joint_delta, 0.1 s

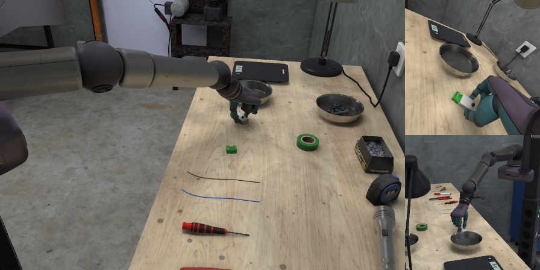R joints -78 93 46 23 -49 27 7, 72 809 917, -9 11 -99, 1 99 10, 13, tips 15 25 124, 16 62 126, 6 46 63, -10 43 56, -22 42 50. Torso joints 829. Camera 814 107 1526, -67 49 -56, 59 81 1

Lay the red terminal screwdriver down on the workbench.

R510534615439555547263487t501513497i501489497m500499501r500500500l500500500
